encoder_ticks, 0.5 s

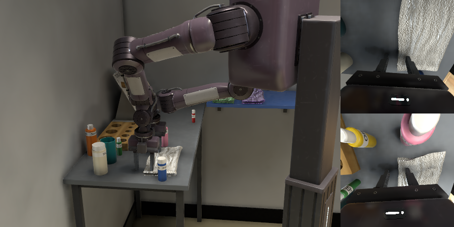R joints 27 -10 -24 51 9 -77 79, 560 -43 21, 7 -6 -100, -88 -47 -3, 45. L joints 76 15 -124 72 -50 -4 88, 481 106 20, 3 1 -100, -88 -47 -3, 47. Torso joints 870. Base. Camera -411 1115 688, 57 -76 -32, -80 -60 -2
2356,1939,1773,2627,2152,1173,2944,45,2912,2222,636,2867,1483,2001,3052,47,870,0,0,2048

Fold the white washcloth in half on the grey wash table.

2352,1941,1773,2639,2155,1165,2942,45,2918,2224,637,2876,1474,1996,3057,47,870,0,0,2048
